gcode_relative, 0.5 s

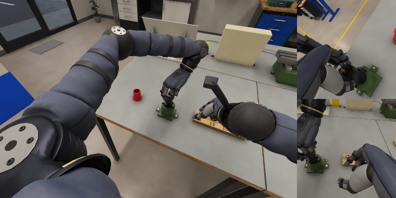R 456 92 1063, 0 50 -86, 100 -8 -5, 19, tips 15 23 124, 15 70 125, 7 43 74, -10 40 66, -21 39 60. L 523 252 1001, 0 0 -100, 97 -26 0, 36, tips 14 -20 124, 24 -70 125, 6 -71 126, -10 -43 56, -22 -42 51. Base. Camera 112 49 1450, 53 43 -73, 62 -78 0

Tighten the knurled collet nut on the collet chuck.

T1 G91 G1 X0.0 Y0.0 Z0.0 A0.0 B0.0 C0.0 S18.7
T2 G91 G1 X0.8 Y-0.5 Z-0.1 A-0.2 B-0.7 C43.0 S45.3
T2 M100 (thumb) 0.0 11.3 1.1
T2 M100 (index) 1.0 -8.4 0.2
T2 M100 (middle) 0.0 -8.9 1.3
